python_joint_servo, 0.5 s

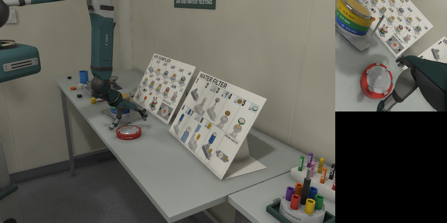R joints 25 70 117 -46 -1, 474 -173 905, 3 -2 -100, 91 -41 4, 96, tips 15 -36 107, 21 130 108, 4 125 111. Torso joints 902. Base. Camera -502 -833 1412, 84 41 -36, 44 -90 0
arm.servo_j([0.428, 1.224, 2.034, -0.798, -0.009])
arm.gripper.move(0.096)
arm.move_thumb(0.015, -0.036, 0.107)
arm.move_index(0.021, 0.130, 0.108)
arm.move_middle(0.004, 0.125, 0.111)
torso.move(0.902)
base.move(0.000, 0.000, 0.000)

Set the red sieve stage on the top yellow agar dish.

arm.servo_j([0.385, 1.267, 1.993, -0.800, -0.013])
arm.move_thumb(0.015, -0.032, 0.111)
arm.move_index(0.021, 0.124, 0.111)
arm.move_middle(0.004, 0.125, 0.113)
